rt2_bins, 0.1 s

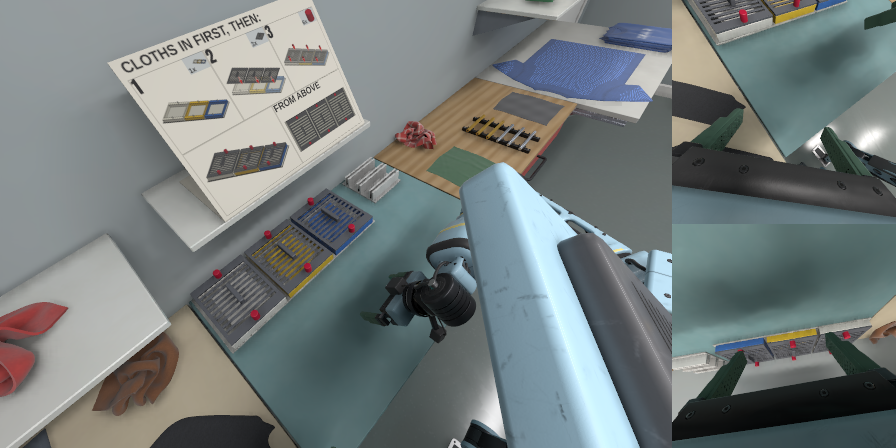R 466 -131 161, 66 -4 -75, 5 100 -1, 110. L 425 213 154, 40 -53 -75, -79 -61 1, 108. Base. Camera 309 160 821, 44 -48 -76, -80 -59 -9

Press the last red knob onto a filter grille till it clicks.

1 128 128 128 128 128 128 0 128 128 128 128 128 128 4 128 128 128
